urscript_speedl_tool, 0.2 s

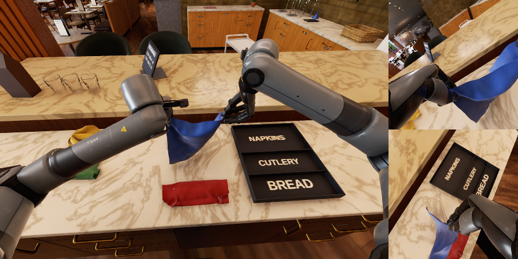R 115 361 428, -66 74 14, 75 67 -1, 0, tips 14 42 124, 24 48 124, 6 51 126, -13 48 121. L -89 378 404, 9 99 4, 8 4 -100, 0, tips 16 -41 124, 24 -52 125, 6 -49 126, -13 -48 121. Base. Head -3 46. Camera 644, 0 72 70, 100 0 0

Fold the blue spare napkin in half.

speedl(in_tool([-0.010, 0.034, 0.023, 0.20, -0.20, 0.26]), a=5) # right
rq_move(255) # right
set_thumb([0.000, 0.000, 0.000]) # right
set_index([0.000, 0.000, 0.000]) # right
set_middle([0.000, 0.000, 0.000]) # right
set_ring([0.000, 0.000, 0.000]) # right
speedl(in_tool([-0.012, -0.010, -0.014, -0.07, -0.29, 0.06]), a=5) # left
rq_move(255) # left
set_thumb([0.000, 0.000, 0.000]) # left
set_index([0.000, 0.000, 0.000]) # left
set_middle([0.000, 0.000, 0.000]) # left
set_ring([0.000, 0.000, 0.000]) # left
set_base([0.000, 0.000, 0.00])
set_head([0.00, 0.00])
